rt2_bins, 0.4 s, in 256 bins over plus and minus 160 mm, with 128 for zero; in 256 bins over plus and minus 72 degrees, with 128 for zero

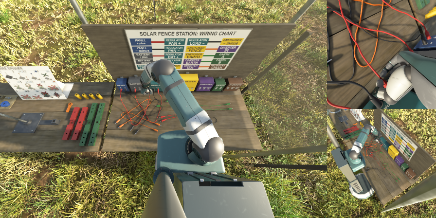R 571 299 68, 28 -48 -83, -1 87 -50, 1, tips 17 35 106, 18 59 108, 7 43 74. Base. Head 0 64. Camera 2 173 899, 44 0 -90, 0 -100 0

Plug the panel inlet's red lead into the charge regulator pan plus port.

0 131 127 128 128 128 128 255 129 130 128 129 122 127 128 128 128 128 128 128 128 128
